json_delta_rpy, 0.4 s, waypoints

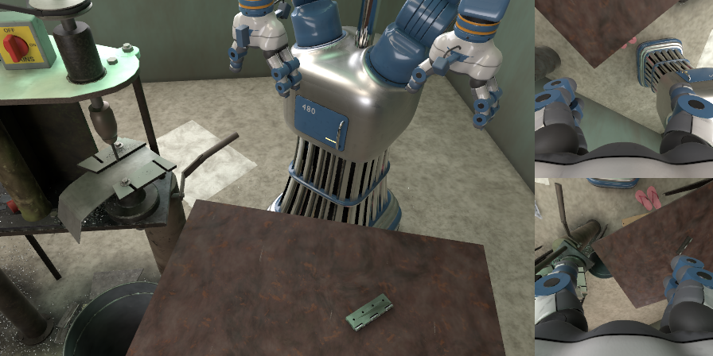R 490 51 375, -1 6 -100, 0 100 6, 111, tips 0 -68 117, 15 65 118, -15 65 118. L 344 356 373, 0 0 -100, -9 -100 0, 111, tips 0 68 116, 15 -66 118, -15 -66 118. Camera 1000 496 771, -54 -46 -71, -64 77 0

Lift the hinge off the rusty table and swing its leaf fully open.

{"right": {"position": {"x": -24.3, "y": 34.4, "z": -30.7}, "rotation": {"roll": 22.4, "pitch": 3.8, "yaw": -0.5}, "grip": 0.66, "thumb": {"thumb_x": 0.0, "thumb_y": 18.9, "thumb_z": -0.4}, "index": {"index_x": 0.0, "index_y": -18.8, "index_z": -0.4}, "middle": {"middle_x": 0.0, "middle_y": -18.8, "middle_z": -0.4}}, "left": {"position": {"x": 34.1, "y": 8.0, "z": -30.0}, "rotation": {"roll": -0.1, "pitch": 0.1, "yaw": -29.7}, "grip": 0.67, "thumb": {"thumb_x": 0.0, "thumb_y": -18.2, "thumb_z": -0.2}, "index": {"index_x": 0.0, "index_y": 18.1, "index_z": -0.2}, "middle": {"middle_x": 0.0, "middle_y": 18.0, "middle_z": -0.2}}}
